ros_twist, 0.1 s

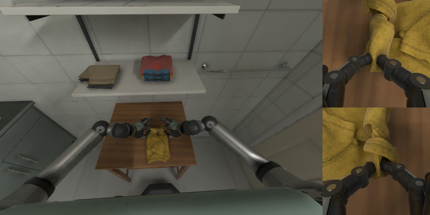R 487 -51 868, 39 52 -76, 89 2 46, 2, tips 0 -9 144, 23 84 143, 0 11 147, -23 78 145. L 493 59 873, 41 -52 -75, -88 -1 -47, 1, tips 0 8 144, 23 -77 145, 0 -11 148, -23 -77 145. Base. Head -3 49. Camera 132 -4 1507, 66 -3 -75, -5 -100 0

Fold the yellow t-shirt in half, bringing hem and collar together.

right_twist: {linear: {x: -0.124, y: -0.004, z: -0.010}, angular: {x: 0.01, y: 0.17, z: 0.00}}
right_gripper: {position: 0.000}
right_thumb: {thumb_x: 0.000, thumb_y: 0.000, thumb_z: 0.000}
right_index: {index_x: 0.000, index_y: 0.000, index_z: 0.000}
right_middle: {middle_x: 0.000, middle_y: 0.000, middle_z: 0.000}
right_ring: {ring_x: 0.000, ring_y: 0.000, ring_z: 0.000}
left_twist: {linear: {x: -0.132, y: 0.007, z: -0.009}, angular: {x: 0.01, y: 0.09, z: 0.00}}
left_gripper: {position: 0.000}
left_thumb: {thumb_x: 0.000, thumb_y: 0.000, thumb_z: 0.000}
left_index: {index_x: 0.000, index_y: 0.000, index_z: 0.000}
left_middle: {middle_x: 0.000, middle_y: 0.000, middle_z: 0.000}
left_ring: {ring_x: 0.000, ring_y: 0.000, ring_z: 0.000}
cmd_vel: {linear: {x: 0.000, y: 0.000}, angular: {z: 0.00}}
head: {pan: 0.00, tilt: 0.00}
